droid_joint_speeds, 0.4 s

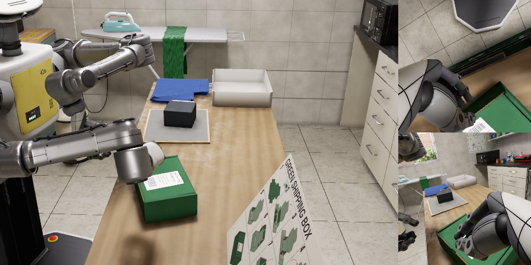R joints 69 63 -51 74 147 -87 -23, 610 -248 193, -61 42 -68, 43 89 16, 0, tips 18 45 133, 25 56 136, 7 54 135, -12 55 131. L joints 105 10 -72 89 -97 96 125, 475 -149 170, 77 32 -55, 46 31 83, 17, tips 16 -34 134, 25 -67 135, 6 -66 135, -12 -67 131. Torso joints 663. Base. Camera 1081 -1183 792, -27 86 -44, 95 30 1

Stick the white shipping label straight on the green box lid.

[0.02, 0.00, 0.03, -0.10, 0.00, -0.10, -0.01, 0.99, 0.000, 0.000, 0.000, 0.000, 0.000, 0.000, 0.000, 0.000, 0.000, 0.000, 0.000, 0.000, 0.00, 0.00, 0.00, 0.00, 0.00, 0.00, 0.00, 0.84, 0.000, 0.000, 0.000, 0.000, 0.000, 0.000, 0.000, 0.000, 0.000, 0.000, 0.000, 0.000, 0.000, 0.000, 0.000, 0.000]
